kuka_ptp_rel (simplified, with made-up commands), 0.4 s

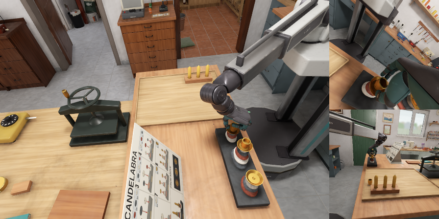R joints -47 84 225 25 -111 -136, 414 491 917, 0 0 -100, -99 -12 0, 39, tips 15 21 122, 24 75 123, 6 74 123, -9 32 79, -18 32 70. Torso joints 697. Base. Camera 579 987 1532, 17 -67 -72, -98 -15 -9

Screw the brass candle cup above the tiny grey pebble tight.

GRIP(28.6)
SET_thumb({thumb_x -0.1, thumb_y 5.0, thumb_z 1.0})
SET_index({index_x -0.5, index_y -8.1, index_z 0.5})
SET_middle({middle_x 0.5, middle_y -6.7, middle_z 0.3})
